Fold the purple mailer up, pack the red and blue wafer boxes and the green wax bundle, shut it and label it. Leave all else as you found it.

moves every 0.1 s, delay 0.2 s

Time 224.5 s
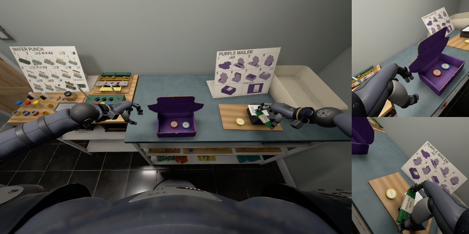C557 R612634336494599510461488591096t515490624i523603625m506602626r490543556l478542551e636550242 L450624329535594498471509405040t515481624i523425626m506426625r490459566l479461559e363573256 E500557

R447502495497486496500
R448502495497486496500e495528514
R448502495497485496500e492531518
R447501496497484496500
R447502495496484497500
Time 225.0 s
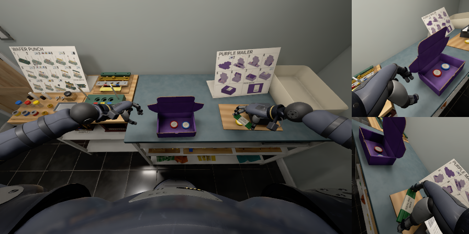C557 R581636332500600503436498576096t515490624i523603625m506602626r490543556l478542551e633566249 L450624329535594498471509405040t515481624i523425626m506426625r490459566l479461559e363573256 E500557

R447502495496484497500t501514503
R447502495497484498500
R448502495498484498500
R448503495498484499500
R447503496498484500500
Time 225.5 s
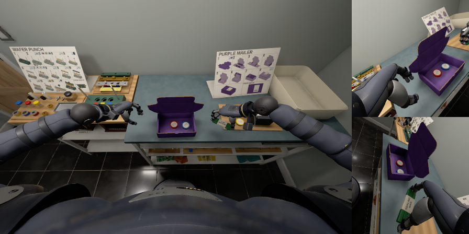C557 R555637330505600498417506556096t515490624i523603625m506602626r490543556l478542551e626582260 L450624329535594498471509405040t515481624i523425626m506426625r490459566l479461559e363573256 E500557

R448504497499484501500
R448504498500484502500
R448505498501485502500
R449507499501486503500
R449508500502487505500
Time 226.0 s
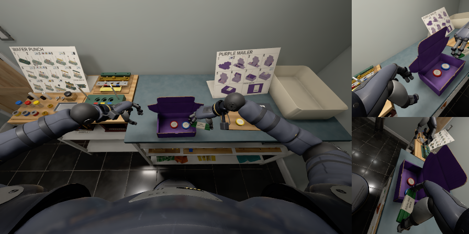C557 R524640328506600498404507526096t515490624i523603625m506602626r490543556l478542551e606598279 L450624329535594498471509405040t515481624i523425626m506426625r490459566l479461559e364573256 E500557

R449509501502488506500
R453509502503489506500
R471506501502493504500
hold
hold
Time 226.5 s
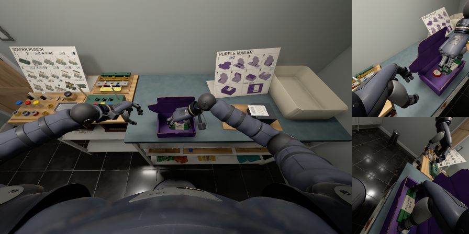C557 R499644328499600501400499505096t515490624i523603625m506602626r490543556l478542551e590604287 L450624329535594498471509405040t515481624i523425626m506426625r490459566l479461559e364573256 E500557

hold
hold
R500515502
R499531503
R500536502
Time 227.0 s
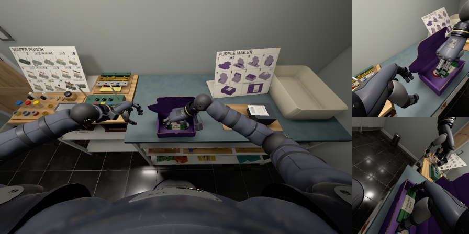C557 R497645329497600502400497503096t515490624i523603625m506602626r490543556l478542551e588606287 L450624329535594498471509405040t515481624i523425626m506426625r490459566l479461559e363573256 E500557

R501531503500501500500
R501525502
R500518500
R500510499
hold
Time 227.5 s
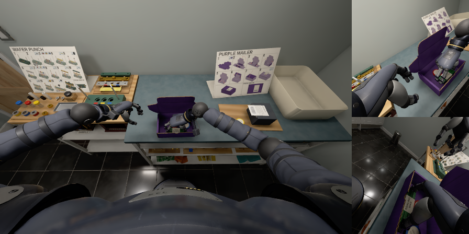C557 R497661330497600502400497504096t515490624i523603625m506602626r490543556l478542551e586610284 L450624329535594498471509405040t515481624i523425626m506426625r490459566l479461559e363573256 E500557

hold
Rt500504501i500503499m500503500l501500500
Rt501500500i501505498m500506499
Rt500499500i501505498m500506499
Ri501505498m500506499
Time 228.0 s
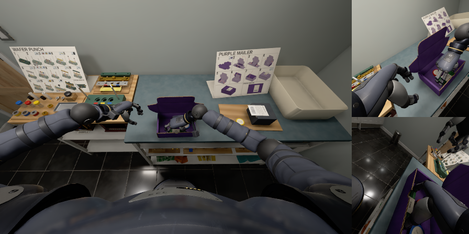C557 R497663330497600502400497504096t515491624i523605624m506605626r490543556l478542551e586610284 L450624329535594498471509405040t515481624i523425626m506426625r490459566l479461559e364573256 E500557

Ri501504498
Rt500501500m500502500
Ri500504498
Ri500504498
Ri500503498
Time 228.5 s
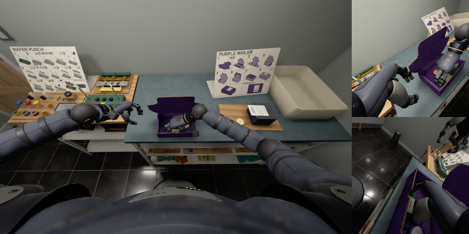C557 R497663330497600502400497504096t515490623i524606624m506611625r490543556l478542551e586610284 L450624329535594498471509405040t515481624i523425626m506426625r490459566l479461559e364573256 E500557

hold
hold
R501498500
R501496500i500503499
R501490500
R500484500i499503499
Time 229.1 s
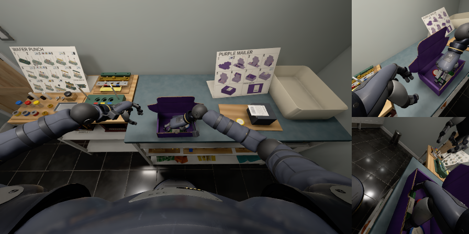C557 R497663330497600502400497504096t515490623i524606624m506611625r490543556l478542551e586610284 L450624329535594498471509405040t515481624i523425626m506426625r490459566l479461559e364573256 E500557

R500476499i499504498m499500500
R500472498m498500500
R500480498i499503499
Ri499503499
hold
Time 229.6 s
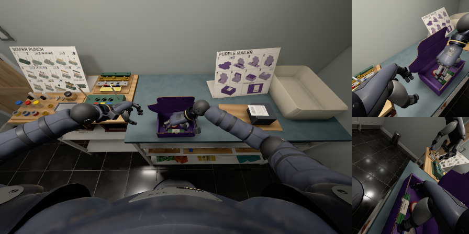C557 R497651329497600502400497504096t515490623i522608623m505611625r490543556l478542551e588607286 L450624329535594498471509405040t515481624i523425626m506426625r490459566l479461559e364573256 E500557

hold
R501483497t500512501i502487503m502487500r500497510l501497509 L492494492502496497500
R506467495500501500500t500515501i502484503m502483500 L484488484504493494500
R520467494498506503500t500514500 L483487483506493493500
R534477494496512506500t500511500i501492499m501487500 L487489488506494492500
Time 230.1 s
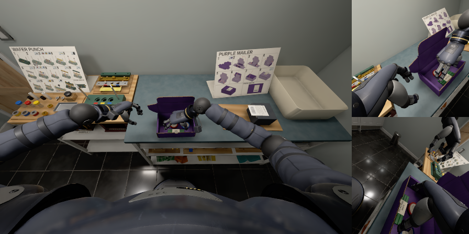C557 R498646328497600502400497504092t515496624i523603625m505604625r490541561l479540555e590605286 L447622327538592501475512404040t515481624i523425626m506426625r490459566l479461559e361567249 E500557

R543483496495515508500t500514500i500491499m500487500e542488473 L493492496506494492500
R545485498494515508500t500509500i500489500m500488500 L497495503506495491500
R543485498494515508500t500507500i500488500m500488500 L501500512505496490500
R541484497495515508500i500488500m500495500 L504504519504496490500
R541484496495514508500i500495500m500495500 L508506523503496491500e507530512
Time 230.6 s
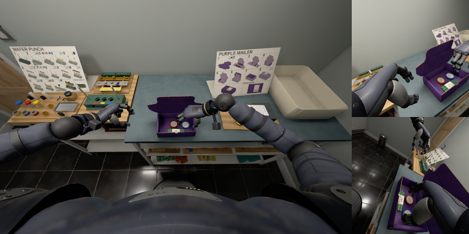C557 R517634326485599496405487527053t515516624i524585625m506583625r490540566l479539559e610598273 L443617325551585516488525404040t515481624i523425626m506426625r490459566l479461559e358559243 E500557

R542484496495514508500t500498500i500499500m500500501 L511506526500496491500
R543485497495515508500t500507499i500497499m500495499r500500499l500500499 L515504529498496491500
R543485497494515508500t500502500i500498500m500498500r500500501l500500501 L516504530496496492500
R543484496494515508500t500509499i500495500m500495499r500500499l500500499 L516503530494496493500
R539485496495514507500t500498500i500500501m500500501r500500501l500500501 L515501527493497494500
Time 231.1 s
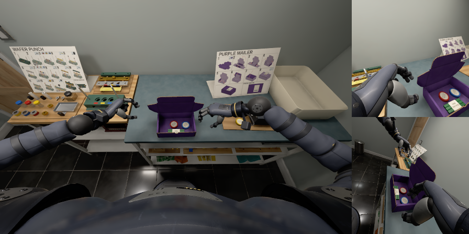C557 R537626324470595494417478551044t515517624i524577625m506577625r490540566l479539559e625587258 L448620337562575521498528404040t515481624i523425626m506425625r490459566l479461559e362572250 E500557

R524491498497508504500 L510500516495498497500
Ri500501500 L503499505498499499500
Rm500501500
R499500500500500500500
L500500500
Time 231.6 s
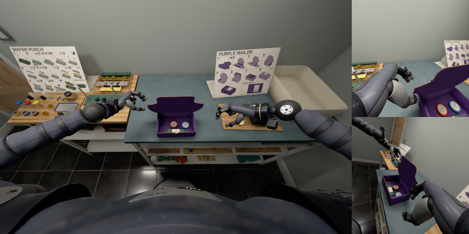C557 R552620323460591494431474567040t515519624i524575626m506574626r490540566l478539560e632571246 L455620348568572517505519402040t515481624i523425626m506425625r490459566l479461559e366579260 E500557

hold
R500500500500501500500
R500502502499502499500
R500504504498504499500
R500505506497506499500e500499504
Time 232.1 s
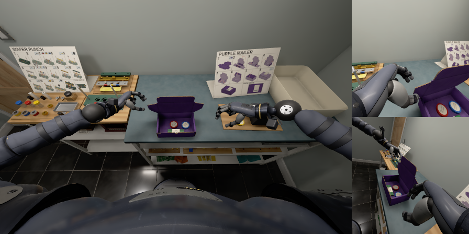C557 R552620323460591494432474568041t515519624i524574625m506575626r490540566l478539560e632571247 L455620348568571517505519402040t515481624i523425626m506425625r490459566l479461559e367579260 E500557

R500506508496508500500e500499505
R501507511496510500500e499501506
R500508512495512500500e498503507
R499507514496514500500e498502508
R499506516496514501500e498502509
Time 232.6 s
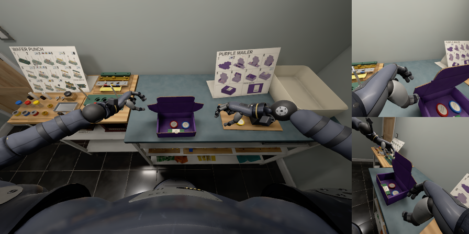C557 R552624328460591493442480579041t515519624i524574625m506575626r490540566l478539560e632572250 L455620348568571517505519402040t515481624i523425626m506425625r490459566l479461559e367579260 E500557

R498504518497515503500e498501510
R497503519497515504500e498500511
R495502518498514505500e497500512
R494500518499514506500e497500512
R493498517500513507500e498499511
